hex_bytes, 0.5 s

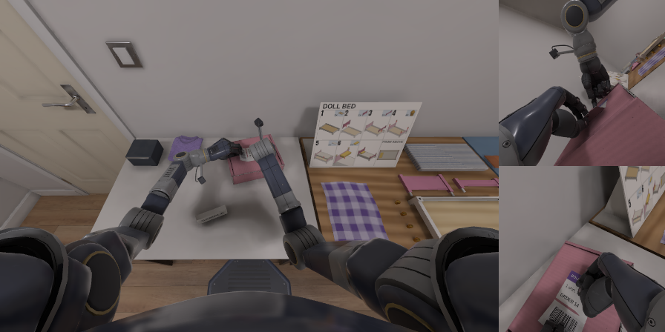R 39 619 497, -48 76 44, 86 33 38, 0, tips 21 44 80, 17 50 125, 6 44 74, -10 40 66, -22 39 60. L -47 613 483, 69 60 40, -63 78 -8, 0, tips 16 -42 123, 23 -55 125, 6 -54 124, -10 -43 56, -22 -42 51. Base. Head 0 56. Camera 1487, 0 83 56, 100 0 0

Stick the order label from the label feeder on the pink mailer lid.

7BA7178AF800800800FFF8008008007F3828807800800800800800800800800800800800800800800800FFC800800800800800800800800800800800800800800800800800800800800
